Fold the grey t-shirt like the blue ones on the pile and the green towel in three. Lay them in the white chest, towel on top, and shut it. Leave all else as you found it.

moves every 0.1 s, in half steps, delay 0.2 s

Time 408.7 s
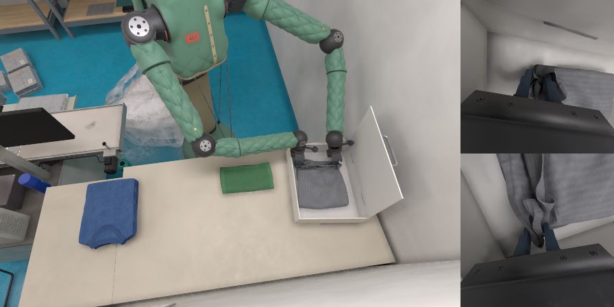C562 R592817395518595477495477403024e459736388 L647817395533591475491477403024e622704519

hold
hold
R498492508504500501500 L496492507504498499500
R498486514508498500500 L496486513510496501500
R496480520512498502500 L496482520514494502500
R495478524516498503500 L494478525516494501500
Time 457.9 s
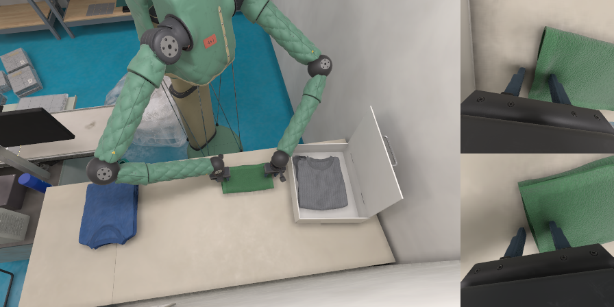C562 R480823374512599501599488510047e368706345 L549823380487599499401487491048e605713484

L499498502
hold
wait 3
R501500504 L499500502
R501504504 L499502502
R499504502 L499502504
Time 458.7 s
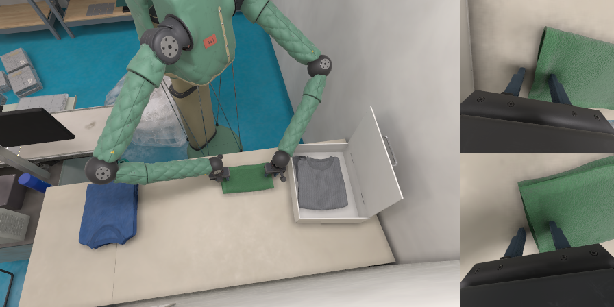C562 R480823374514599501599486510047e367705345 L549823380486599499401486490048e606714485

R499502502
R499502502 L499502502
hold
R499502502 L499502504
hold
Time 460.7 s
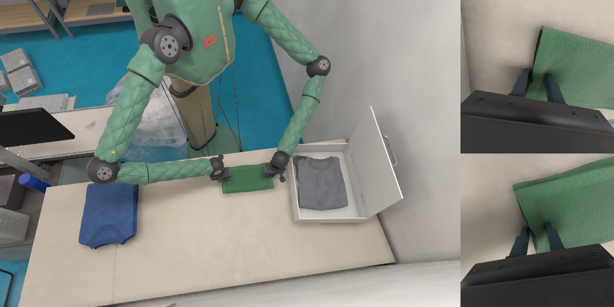C562 R482824374516599502598484510034e368707346 L547824380485599499402484490034e605715485

R505506504499500498500 L493506504499500504500
R503504503499500496495 L493506502501500504494
R505504504501500496500 L493504504501500504500
R505506504501500496495 L493506504499500504494
R505504504499500496500 L493506504499500504500
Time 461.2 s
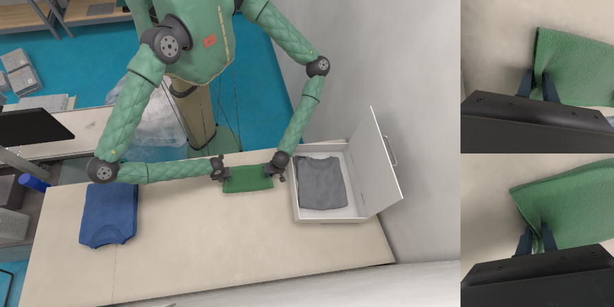C562 R483824375520598502598480509019e367707346 L546824380481598498402481491021e604717486

R501504502499500498495 L494504505501500502493
hold
L497504503500500500500
hold
R499504502500500500494 L499506504500500500493
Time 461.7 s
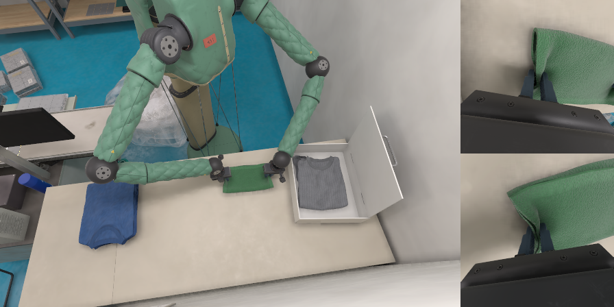C562 R484824375523597502597477509012e366706346 L545823380478597498403478491014e604717486

hold
hold
L499504504
R499506502499500502495
hold
L501506504
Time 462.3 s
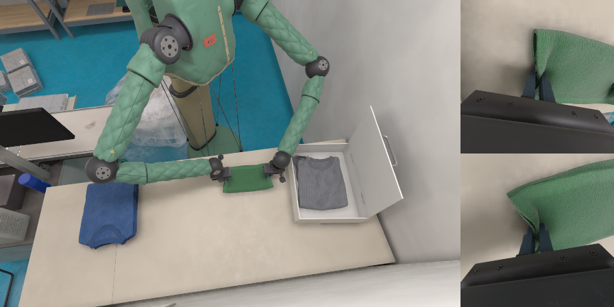C562 R484824375523597502597477509010e366706346 L545823380477597498403477491009e604718486

R497504503
hold
hold
R498492501 L499494504
R498480501 L499480504
R499464504 L499464504498502499500
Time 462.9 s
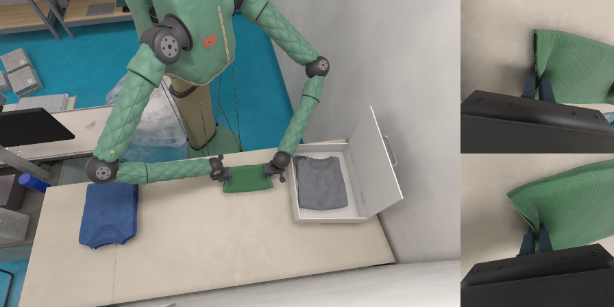C562 R484824375523597502597477509009e366706346 L545823380477597498403477491009e604718486

R501450504499502502500 L501452502
R501446504 L501446502
R500446506500502500500 L501446502500502500500e507474490
R501446504500504500500 L502446501500504500500e507472485
R503446505 L503446497500504500500
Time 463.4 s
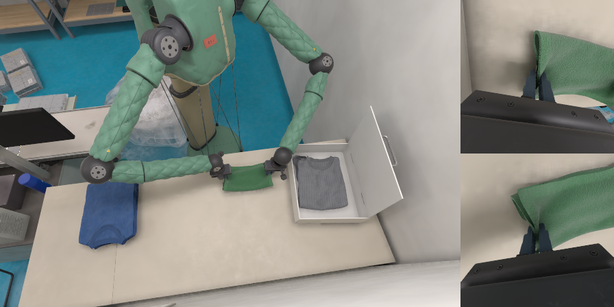C562 R484813375522598502597478508008e365702345 L545813380478597498403478492008e608713488

R503450505500504500500 L502450499500504500500
R503448505 L505446497500504500500
R504448507501504498500 L502448499
R503448505 L502448499500504500500
R503456505500504500500 L502456499e502478488
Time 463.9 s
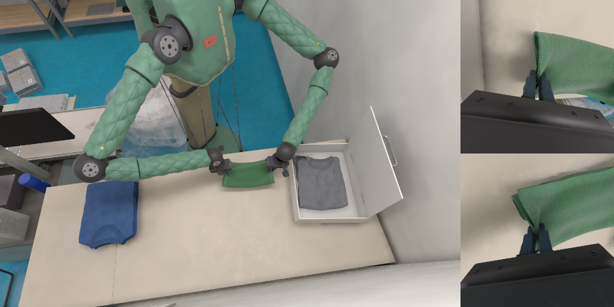C562 R485799375522598501597478505008e362695344 L546799379478597498403478495008e612705487

R503468505 L500468500500502500500
R501482504 L499482502
L501492502
hold
hold
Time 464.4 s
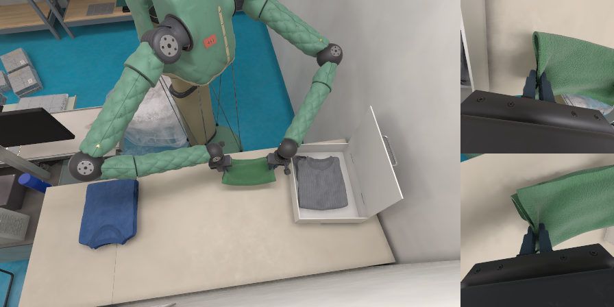C562 R485790376522598501598478503008e361691343 L546791378478598499403478497008e613700487

hold
hold
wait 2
R514492494500496500500 L509492505500494500500
R529486486500490500500 L520486510500488500500
R543480476500482500500 L533480514500482500500
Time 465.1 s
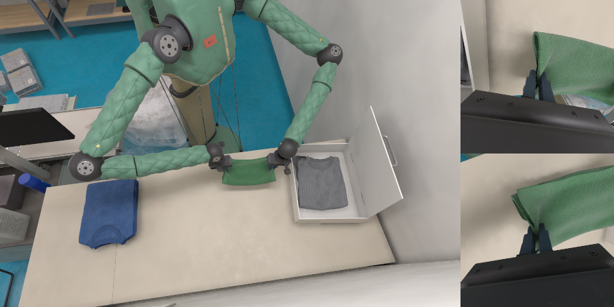C562 R486790376522598501598478504008e361691343 L547790378478598499403478497008e614700487

R553478470499478502500 L540478519501476498500
R556476469499476502500 L540476521501474498500
R556476469500476500500 L540476521500474500500e516490524
R554476468500476500500 L538476518500474500500e514488521
R554474468498476499500 L538476518501474498500e514488521
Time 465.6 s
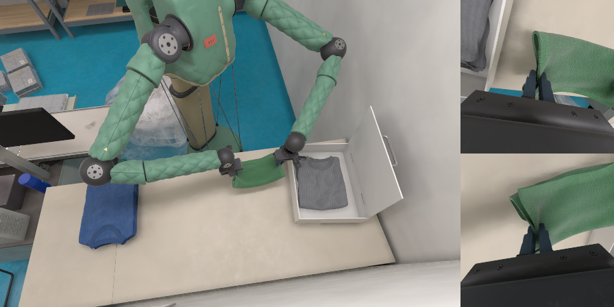C562 R499785367520598505595479522008e369695340 L556785382480598495405479477008e619697495

R556474467498476499500 L540476519501474498500
R556476467499476502500 L542476519501476498500
R557478469499476502500 L540478519501476498500
R559480470498474501500 L541478517501474498500
R558484474498478501500 L535484515500476500500
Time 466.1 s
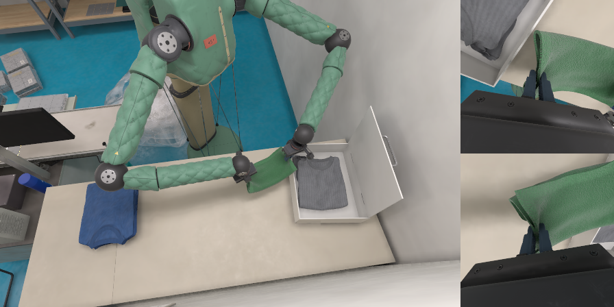C562 R515779358517598510588480543008e381699337 L568780386483598491413480454008e624693504

R561488479498482499500e571518488 L536490513501478498500
R565492480498484499500 L534492511501480498500
R565494480498484501500 L533494508501480498500
R567496481496484501500 L533496508501478498500
R567494481496484499500 L533496508501480498500
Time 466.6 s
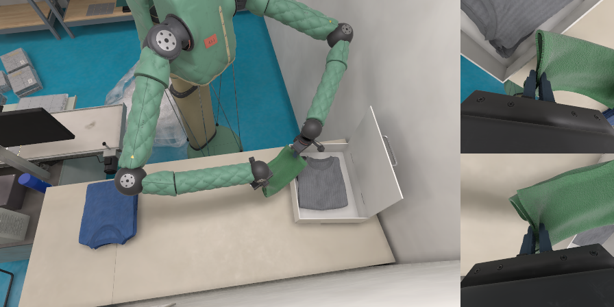C562 R533777351514598512579481558008e398704333 L578777389486598488425482437008e627691511

R566494483498484499500 L533496508501480498500e502496501
R566494483498484501500 L533494508501480498500
R564496482498486501500 L536494507501480498500
R567494481496486499500 L535496509501480498500
R565496480496484499500 L533496508501480496500
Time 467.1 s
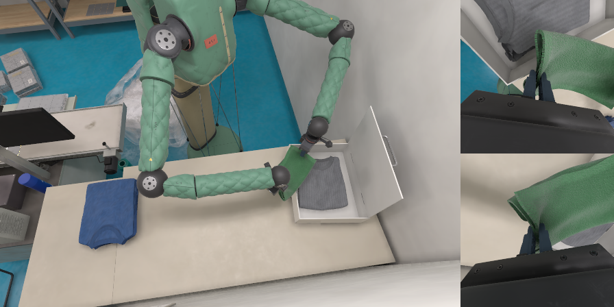C562 R552777345512599512570483570008e417708332 L588777391490599486438483423008e629689515

R567494481498482499500 L533494508501478496500
R564494482498484501500 L533494508501480498500
R564494482496484501500 L535496509501480498500
R565496484498484499500e589500510 L533496508501480498500
R567496485498484499500 L533498510501480498500
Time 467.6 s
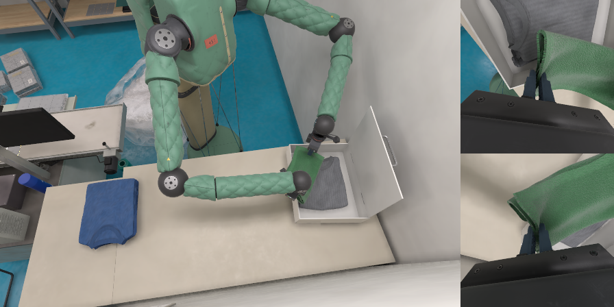C562 R570776339509599512559485580008e436710333 L597776392495599486454486413008e630689519

R569498488496488499500 L533500510501480498500
R567502493496490499500 L533504510501480498500e498502493
R567506500496490499500 L533506510501480496500
R568506502496490499500 L532506512503482497500
R570506503496490499500 L529508513503482497500
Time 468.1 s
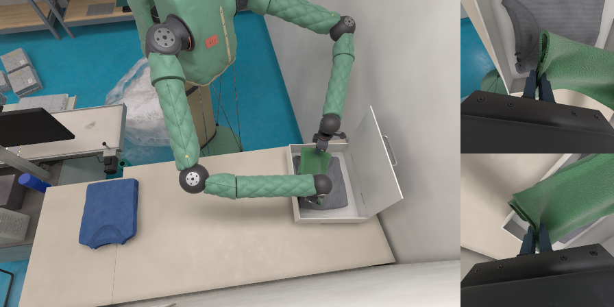C562 R589777336508599512549486586008e456710337 L607777394500599487471487405008e631688521

R568506502496492499500 L530508511501482496500
R570508505496492499500 L532508512503480497500
R568508504496492499500 L532508512502480499500
R561512504496492499500 L528514511502482499500
R551520503494492498500 L522522509503484497500
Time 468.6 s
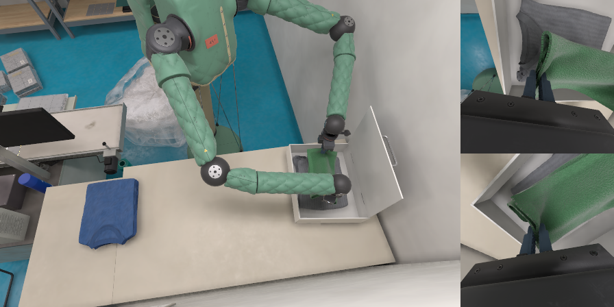C562 R609781336507599510541487590008e476710344 L616780396504599490488490401008e631689523

R537534503494494498500 L515536507503488497500
R521548500 L507550504502496499500e485528473
R507558498496500501500 L501558502502500499500e482532469
R500562500494500500500 L498560501504500499500e480538471
R496554501 L497556503e480538469
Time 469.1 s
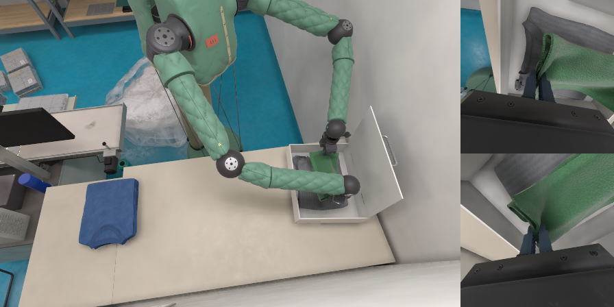C562 R620791336507599508537490592008e490712352 L621791398507599492498493400008e630693522

R496540501 L497542503
R498516499498500499500 L498518501
hold
hold
hold
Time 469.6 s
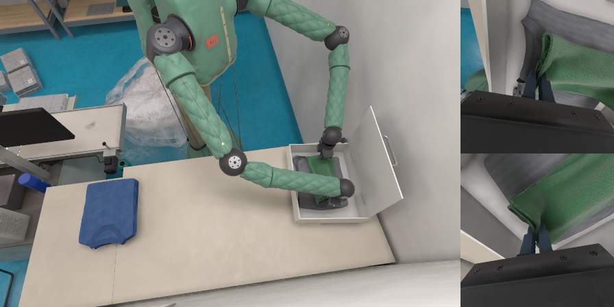C562 R620802336507600506537492592008e493716357 L621802398507600494498494400008e627699519

hold
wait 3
L499496504502498499500
hold
L498496501
L498498501500500500500
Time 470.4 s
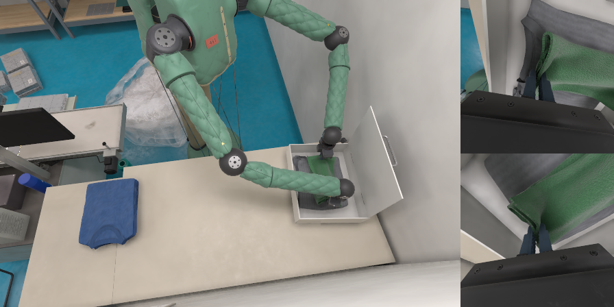C562 R620802336507600506537492592008e493716357 L621802398507600494498495400008e627699519

hold
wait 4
R497498503498498499500 L498496501
R496498505500494500500 L498496499500500500500
R496498505502492501500 L497498497498500499500
R498498508502492499500 L497500497496500499500
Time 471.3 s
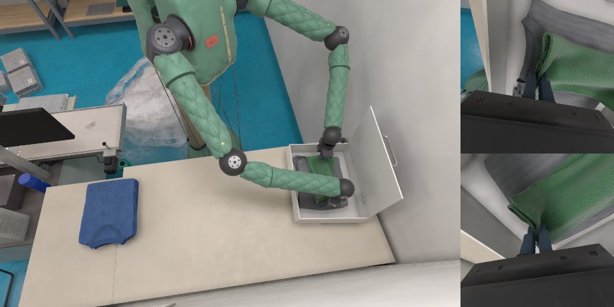C562 R620802337507600505537492593008e493717357 L621802398507600494498495400008e627699519

R498502508501492498500 L497502497
R496506507500492500500 L497504497498498499500
R496508505 L497508497
R499508504 L498510499
R499506504 L498508499
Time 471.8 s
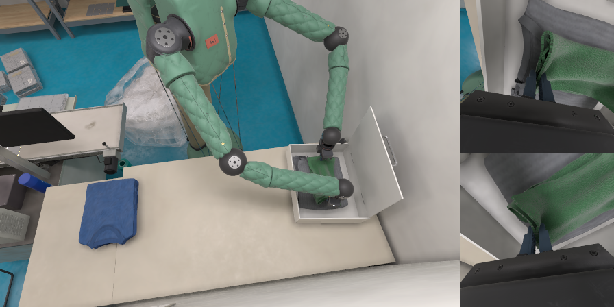C562 R619804338507599507531491595008e493717357 L621804397507599492498492400008e626700519

R499504504 L498506499
hold
hold
hold
R498496501
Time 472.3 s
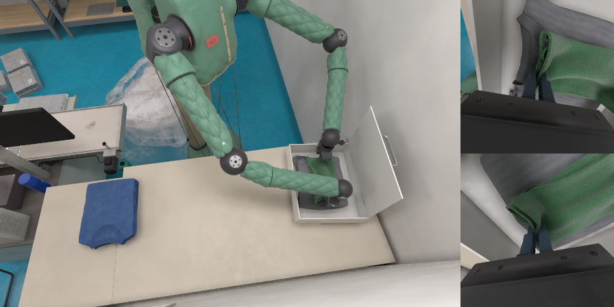C562 R619806338507599507530491595008e494718358 L621806396507599492498492400008e626702518

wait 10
R497494503502502499500 L498494501498500501500
R499490504506504500500 L498490499496502501500
R498486506508504500500e534492519 L497488497494502500500
R498484506508506500500 L497486495492500500500
R498484506508508500500 L497486497491500501500
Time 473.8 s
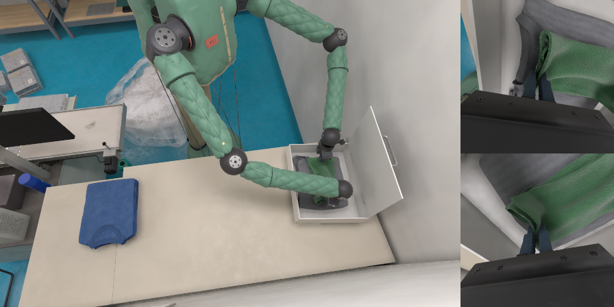C562 R620806339507599511532488594008e494718358 L621805396507599490497490401008e626702519

R497486510508508500500 L497486495491502501500
R497484510511504499500 L500484494489502501500
R497484510513500500500 L498484493489500501500e498502493
R499486510511500499500 L496488493490500499500e497502495
R500488508509500499500 L498490493492500500500
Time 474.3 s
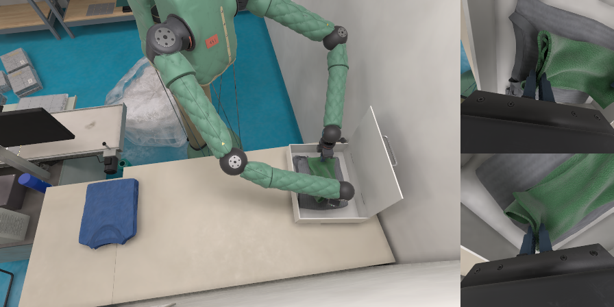C562 R620802340507598518537480591008e494717358 L621802394506598481497481402008e627702523

L498494499
hold
L498496501
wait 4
L496496499
hold
hold
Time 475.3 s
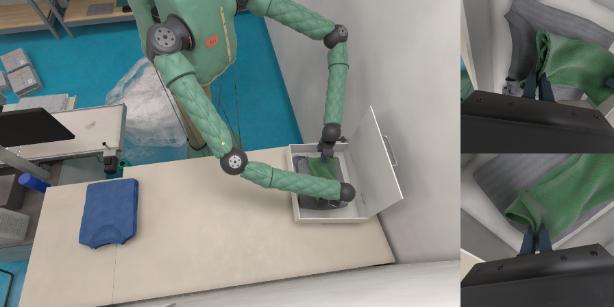C562 R620801342507597523537476590008e494718358 L620801393506597477497477403008e627701524

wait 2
R498502501498500499500 L499504504
R496508499496500501500 L498510506502500499500
R497516497496500501500 L498518508505500497500
R498520493494500500500 L500522508507500498500
R496524493492502500500 L499526510506500500500
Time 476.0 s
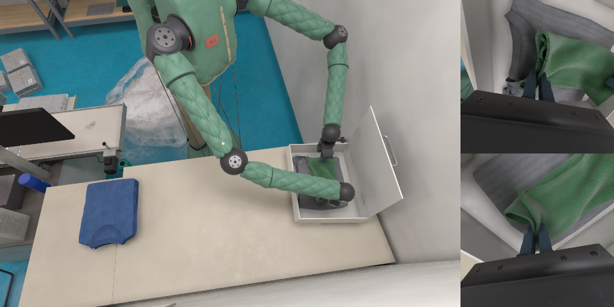C562 R620802341507597521537478590008e494718358 L620802393506597478497478402008e627702524

R496524493492502500500 L498524508506500500500
R495524494494500500500 L498526508507498498500
R497524495492500500500 L498526508507498498500
R497524495492500500500 L499524510508500500500e485516466
R497524497494500500500 L498524508508500500500e485514466
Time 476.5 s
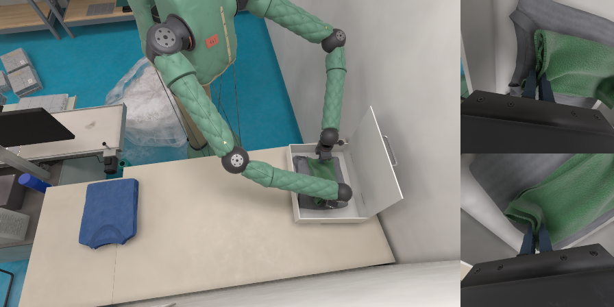C562 R620810339507599515538484591008e496720361 L621810395507599485497485401008e625705521

R497520497494500500500 L496520505506500500500e484516470
R497514497494500500500 L498514506504500499500e486516477
L499506504e489512480
hold
R498496501
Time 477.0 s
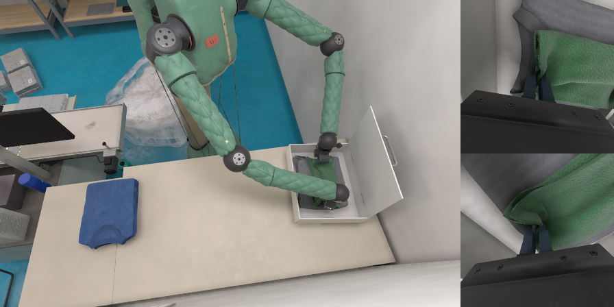C562 R620816338507599509538489592008e497721363 L621816397507599491497491400008e623707517

hold
hold
hold
R496498501
hold
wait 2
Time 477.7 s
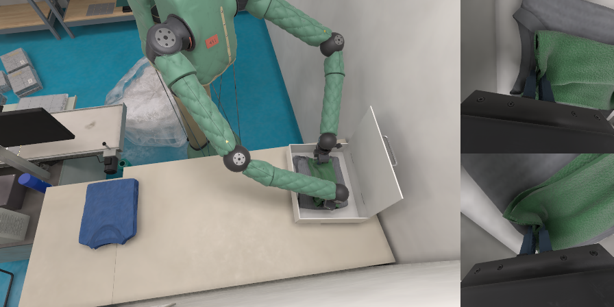C562 R619817338507599509538489592008e497722363 L621817397507599491497491400008e623707517

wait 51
R498486501500502500500 L498488501498500499500
R498476501504502501500 L498478499496500499500
R497468503506502500500 L498468499494500500500
R498460508508502500500 L499460498491500501500
R500456508508502500500 L497458497491500501500
R500456506511502499500 L499458498492500500500
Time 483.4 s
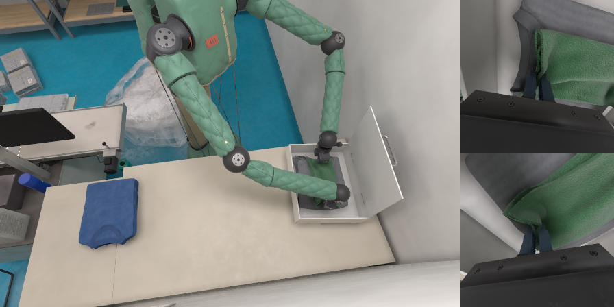C562 R619813338507599512539487591008e496721361 L621813397507599487497488401008e625706520

R498458506511502499500 L499458496492500500500e504488501
R498458506510502501500 L498458493492500500500e503488497
R498456508508502500500 L496458493491500501500e502492499
R495460511506502500500 L494462492493502502500
R494458513506502500500 L495460490494502500500
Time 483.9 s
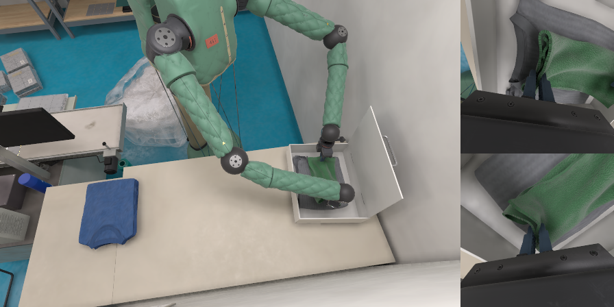C562 R620802339507598520541479589008e495718359 L621802395507598479497480402008e627701524

R495458515508504500500e521486506 L493460488494500498500
R495458515508504500500e519486506 L493458488494500500500
R494462513506502500500e519490506 L493460488494500500500
R496468513504502499500 L497470491496500501500
R497474510504502499500 L496476493496500501500
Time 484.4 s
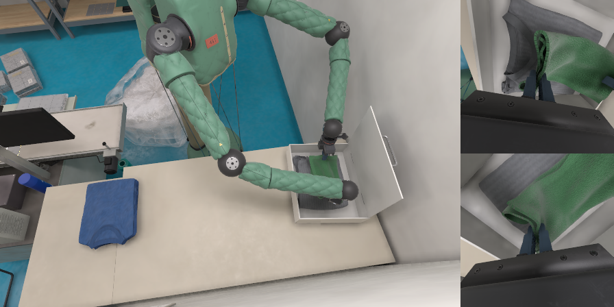C562 R619792343507596526543474586008e491715355 L620792392506596473497474404008e629698527

R498484506 L497484497
hold
R498496501
hold
hold
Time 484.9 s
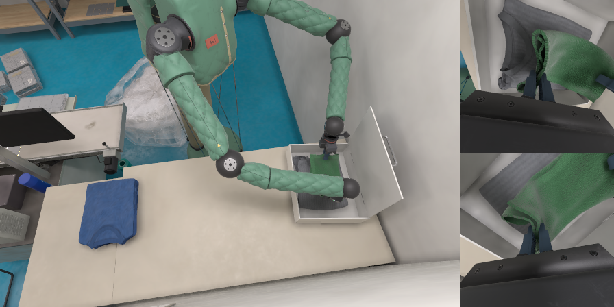C562 R619787344507596528544472585008e490714353 L619787390506595471497471404008e630696527

hold
hold
hold
R498496501502500501500
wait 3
R497504503 L498504501
R497514503501500498500 L498514501
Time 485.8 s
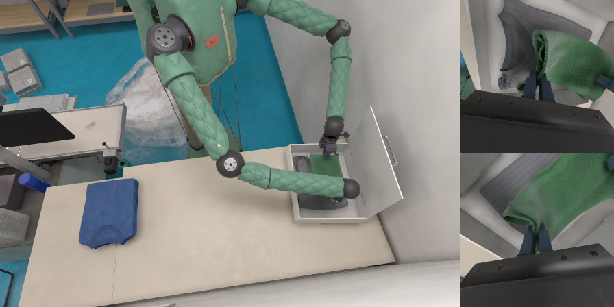C562 R619787344507596529544471585008e490714353 L619787390506595471497471404008e630696527

R497522503 L498522501
R497528503 L498528501e489518480
R499530504502498499500 L498530501
R497530503 L498530501
R498528501 L496530505
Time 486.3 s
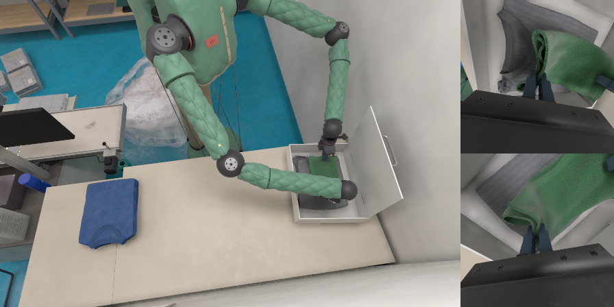C562 R618793345507595529543471585008e491716355 L619793390506595471497471404008e629699526

R496530499498498499500 L496530505501500498500
R497528497496498499500 L498530508502500499500
R498528493494498498500 L499528510506500500500
R497530491492498500500 L498528514509500499500e488512471
R497530491490498499500 L498530514509500499500e488512469
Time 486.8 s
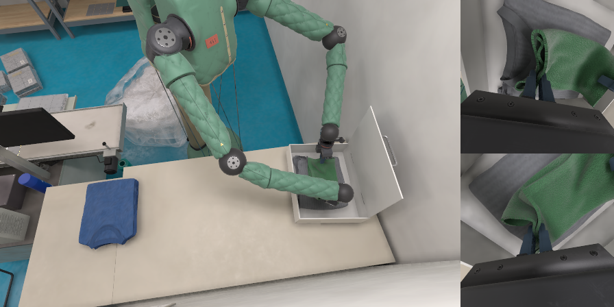C562 R618802344507596528541472587008e493720358 L619803392506596473497473404008e627703525

R496528486490498499500 L498530514509500499500
R498526487488498498500 L497528516511500499500
R497524489485498500500 L498526514513498500500
R497524491487498500500 L498526514513498500500
R499518491490498499500 L496520511513500500500
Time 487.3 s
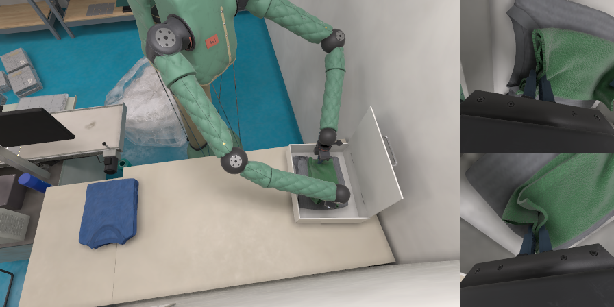C562 R618811341507598518539480590008e494721361 L619811395507598482497482402008e625705522

R497512495490498499500 L498512506509500499500
L497504503504500499500
R498498501
hold
L499496502
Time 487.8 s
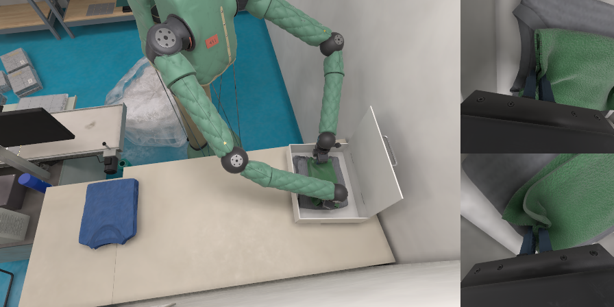C562 R618816339507599511538487591008e495723362 L619816397507599489497490401008e624707518

hold
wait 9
R502496501498500501500 L503496503
R507496498498500501514 L509496505500498500515
R507494496 L508496507
R504494493498498501538 L506496508501500502539
